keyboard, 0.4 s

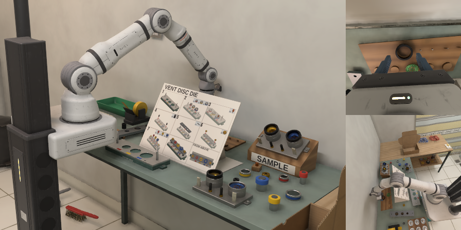R 165 675 2028, -1 100 -1, 75 0 -66, 70. Base. Camera 740, 0 30 95, 100 -2 0

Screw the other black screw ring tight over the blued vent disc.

> d3 f32 s1
